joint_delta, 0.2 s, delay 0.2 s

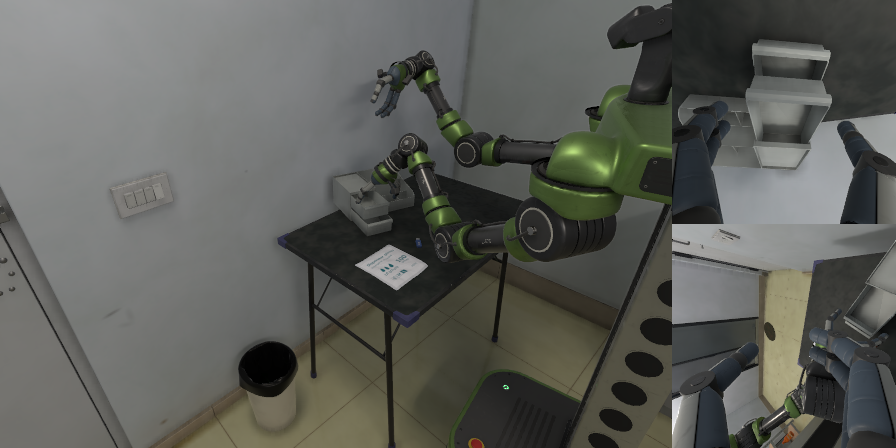R joints 11 72 68 -85 97 -49, 717 -132 1181, 14 74 -66, 9 -67 -74, 56, tips 0 -37 146, 12 36 147, -12 36 147. L joints -35 48 78 -44 -100 -93, 702 -109 871, 40 -21 -89, 49 87 1, 120, tips 0 70 145, 12 -68 147, -12 -68 147. Torso joints 378. Camera 5 941 1486, 56 -66 -50, -78 -63 -4

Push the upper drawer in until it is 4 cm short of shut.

R494452439392475420484t500509500i500491500m500491500 L503501498503503500499t500500500i500500500m500500500
